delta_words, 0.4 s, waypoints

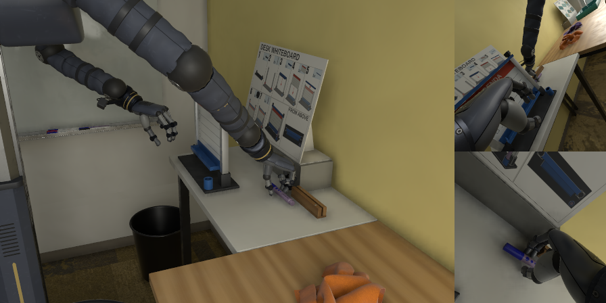R 147 555 1126, 3 100 1, 92 -4 39, 25, tips 14 25 125, 24 65 126, 6 65 126, -10 40 66, -22 39 59. L -194 438 1234, 39 91 -17, -83 42 36, 36, tips 15 -21 125, 24 -72 125, 6 -72 126, -10 -40 66, -22 -39 60. Camera 571, 0 36 93, 100 0 0

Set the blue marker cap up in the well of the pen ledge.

R right 1 down 3 near 1 cw 1 close 17t501509499i499491500m500491500l500500499 L right 1 near 1 cw 1 close 1t500500499r500500500l500500500
